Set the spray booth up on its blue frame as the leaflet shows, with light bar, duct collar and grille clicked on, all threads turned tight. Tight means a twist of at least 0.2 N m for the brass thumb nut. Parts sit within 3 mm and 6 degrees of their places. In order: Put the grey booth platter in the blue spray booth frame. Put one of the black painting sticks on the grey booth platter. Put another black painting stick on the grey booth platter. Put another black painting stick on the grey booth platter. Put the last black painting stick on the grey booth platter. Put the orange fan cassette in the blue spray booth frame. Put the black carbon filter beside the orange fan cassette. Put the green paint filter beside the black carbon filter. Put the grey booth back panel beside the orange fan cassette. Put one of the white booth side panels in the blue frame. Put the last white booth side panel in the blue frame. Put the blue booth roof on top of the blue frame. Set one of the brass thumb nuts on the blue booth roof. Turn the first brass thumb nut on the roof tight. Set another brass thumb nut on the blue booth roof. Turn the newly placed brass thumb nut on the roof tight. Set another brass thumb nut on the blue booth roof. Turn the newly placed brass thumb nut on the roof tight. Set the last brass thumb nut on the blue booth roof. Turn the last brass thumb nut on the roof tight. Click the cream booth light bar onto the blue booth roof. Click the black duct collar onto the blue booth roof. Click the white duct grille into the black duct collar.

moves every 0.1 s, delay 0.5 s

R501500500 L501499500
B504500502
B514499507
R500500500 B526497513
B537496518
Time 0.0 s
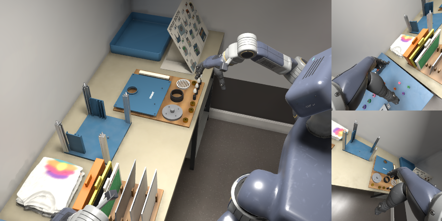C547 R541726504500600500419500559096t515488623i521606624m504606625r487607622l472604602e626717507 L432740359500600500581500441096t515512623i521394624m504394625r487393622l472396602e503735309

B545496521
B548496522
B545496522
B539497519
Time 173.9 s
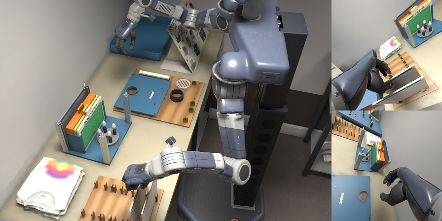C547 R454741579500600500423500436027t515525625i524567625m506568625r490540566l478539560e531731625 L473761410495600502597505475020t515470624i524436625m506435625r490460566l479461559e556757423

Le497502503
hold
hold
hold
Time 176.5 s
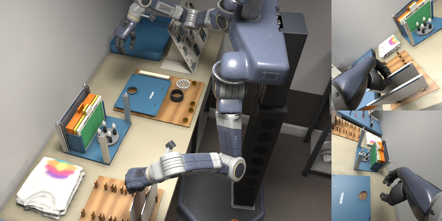C547 R454741579500600500423500436027t515525625i524567625m506568625r490540566l478539560e531731625 L472765410495600501597505475000t515461624i524447625m507447625r490460559l479460554e554760428

L502469500
L499470505500502500500r500499499e493483477
L496472513500505500500e493482478
L493474524500509500500
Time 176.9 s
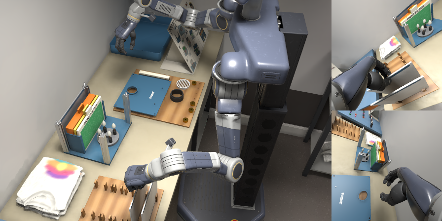C547 R454741579500600500423500436027t515525625i524567625m506568625r490540566l478539560e531731625 L472759410495600501597505475000t515461624i523446625m507447625r490459558l479459552e551758425

L489474535500513500500
L487473542500516500500e478478482
L486473544500517500500e481469477
L486473544500517500500e476469480
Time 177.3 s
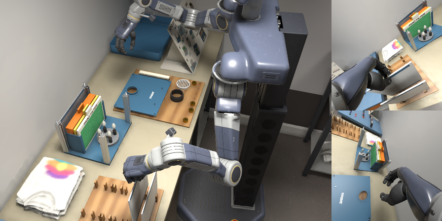C547 R454741579500600500423500436027t515525625i524567625m506568625r490540566l478539560e531731625 L472746412495600501596505473000t515461624i523446625m507447625r490458557l478458551e548751416

L487473544501517500500e467473489
L486472545501516500500e460475497
L485472545501516501500e459474501
L486473545500517501500
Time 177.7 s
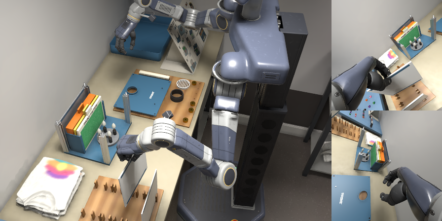C547 R453741579500600500423500436027t515525625i524567625m506568625r490540566l478539560e531731625 L467735428496600502588505453000t515461624i523446625m507447625r490458556l478458551e539741407

L486473544500517500500
L486474545501517500500
L486477546501517500500
L485480547500518501500
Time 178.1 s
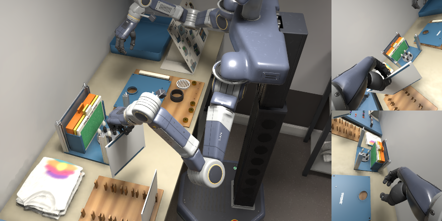C547 R454741579500600500423500436027t515525625i524567625m506568625r490540566l478539560e531731625 L460723447497600503573505432000t515461624i523446625m507447625r490458556l478458551e522729405

L485483548500518501500e465477527
L485487549501518500500e468478530
L484491549501518500500e470481534
L485494548500518501500
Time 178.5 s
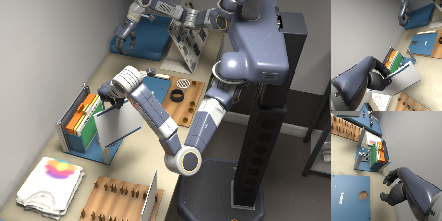C547 R454741579500600500423500436027t515525625i524567625m506568625r490540566l478539560e531731625 L453712467498600504553505415000t515461624i523446625m507447625r490458556l478458551e504717411

L485497548500518501500
L485499548500518501500
L485499548500518501500
L485500548501518500500
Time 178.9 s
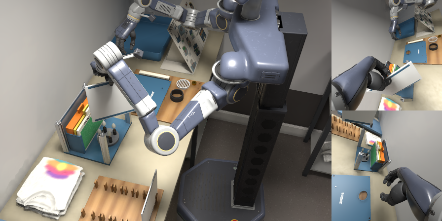C547 R454741579500600500423500436027t515525625i524567625m506568625r490540566l478539560e531731625 L446705489499600505527505404000t515461624i523446625m507447625r490458556l478458551e489707425

L485503547501518500500
L487506541500516501500
L490509532500512501500
L494515520500508501500
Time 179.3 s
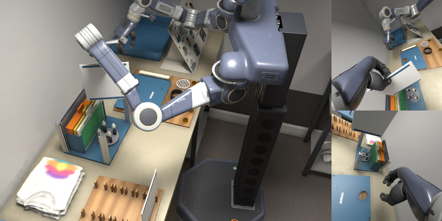C547 R454741579500600500423500436027t515525625i524567625m506568625r490540566l478539560e531731625 L439704511500600505499505400000t515461624i523446625m507447625r490458556l478458551e479700445

L498521508e500504509
L500522500
L501517497501500501500t500488496i499506498r500499499
L502511498
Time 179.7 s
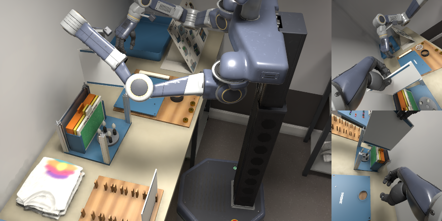C547 R454741579500600500423500436027t515525625i524567625m506568625r490540566l478539560e531731625 L432707531502600505474505404000t515461624i523446625m507447625r490458556l478458551e476691468

L502506499
L502503499
hold
hold
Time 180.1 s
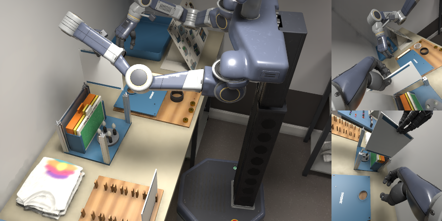C547 R454741579500600500423500436027t515525625i524567625m506568625r490540566l478539560e531731625 L430715535502600504469505405000t515461624i523446625m507447625r490458556l478458551e476695469

hold
hold
hold
hold
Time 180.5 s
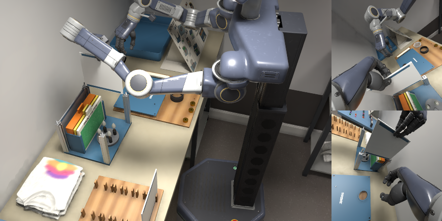C547 R454741579500600500423500436027t515525625i524567625m506568625r490540566l478539560e531731625 L431718535501600505468505405000t515461624i524447625m507447625r490457556l478458551e476697468

hold
hold
hold
L502499498
